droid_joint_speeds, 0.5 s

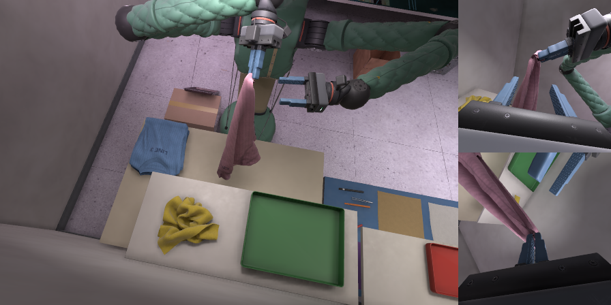R joints 122 31 -70 106 -107 102 -70, 695 -41 889, 82 0 -57, 37 77 53, 5. L joints 143 49 -122 109 34 30 -89, 695 53 841, 15 -99 0, -99 -15 0, 64. Torso joints 739. Camera 1159 -45 1434, -38 -3 -93, -18 98 4

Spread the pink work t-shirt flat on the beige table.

[0.00, 0.00, 0.00, 0.00, 0.00, 0.00, 0.00, 0.94, -0.02, -0.08, 0.05, -0.05, 0.03, -0.04, 0.01, 0.42, 0.000]
